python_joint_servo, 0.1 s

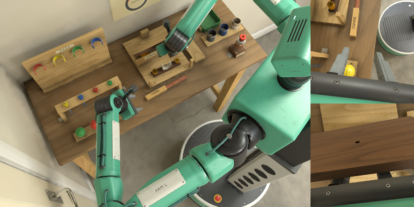R joints 98 16 -109 110 -112 82 -62, 547 -18 135, 40 -15 -91, -34 -94 0, 41. L joints 75 74 -82 119 111 -65 105, 461 267 162, -5 -57 -82, -93 33 -17, 50. Torso joints 656. Base. Camera 101 572 1261, 25 -30 -92, -76 -65 0
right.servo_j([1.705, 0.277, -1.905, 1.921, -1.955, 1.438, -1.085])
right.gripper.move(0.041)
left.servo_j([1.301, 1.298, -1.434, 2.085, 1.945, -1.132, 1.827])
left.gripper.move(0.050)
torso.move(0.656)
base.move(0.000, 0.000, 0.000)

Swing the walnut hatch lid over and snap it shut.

right.servo_j([1.702, 0.275, -1.906, 1.925, -1.955, 1.439, -1.080])
right.gripper.move(0.035)
left.servo_j([1.302, 1.298, -1.434, 2.086, 1.945, -1.132, 1.828])
